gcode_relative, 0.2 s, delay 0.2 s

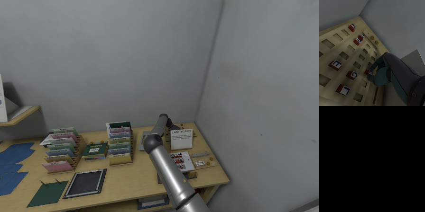R 687 -49 33, -17 -2 -98, 8 -100 0, 1, tips 15 35 124, 16 59 125, 7 44 70, -10 40 62, -21 40 56. Base. Camera 32 148 785, 84 -6 -54, -7 -100 0

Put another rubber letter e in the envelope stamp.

G91 G1 X3.1 Y2.7 Z29.7 A0.0 B0.0 C0.0 S0.0
M100 (thumb) 1.0 -1.6 0.0
M100 (middle) 0.0 0.1 -1.8
M100 (ring) 0.1 0.9 -1.4
M100 (little) -0.5 1.0 -1.3
